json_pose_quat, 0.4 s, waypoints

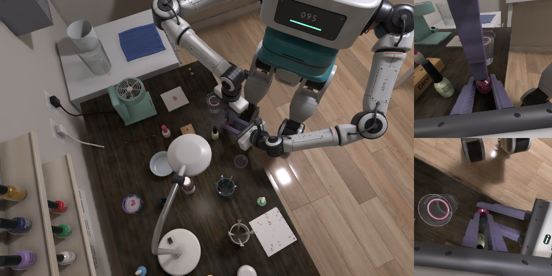R 392 -135 66, 0 0 -100, 34 94 0, 17. L 391 -140 17, -29 -82 -50, -94 34 0, 35. Base. Camera 859 44 994, -34 -22 -91, -46 89 -4
{"right": {"position": [0.392, -0.135, 0.066], "rotation": [0.000, 0.173, 0.985, -0.001], "gripper": 0.017}, "left": {"position": [0.391, -0.140, 0.017], "rotation": [0.410, 0.498, -0.708, 0.287], "gripper": 0.035}, "base": [0.000, 0.000, 0.000]}

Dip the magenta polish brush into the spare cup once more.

{"right": {"position": [0.393, -0.134, 0.073], "gripper": 0.010}, "left": {"position": [0.390, -0.139, 0.017], "gripper": 0.027}}
